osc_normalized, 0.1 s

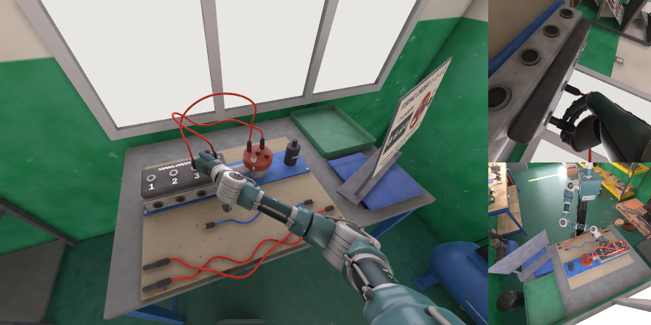R 629 109 170, 94 -13 -32, 14 99 0, 15, tips 15 30 124, 24 59 126, 6 60 125, -10 42 57, -21 42 52. Base. Camera 132 -2 681, 67 0 -74, -1 -100 0

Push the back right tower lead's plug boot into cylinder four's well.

[0.000, 0.000, 0.000, 0.000, 0.000, 0.000, 1.00, -0.005, -0.009, 0.000, 0.000, 0.000, 0.000, 0.000, 0.000, 0.000, 0.000, 0.000, 0.000, 0.000, 0.000, 0.000, 0.000, 0.000, 0.000]
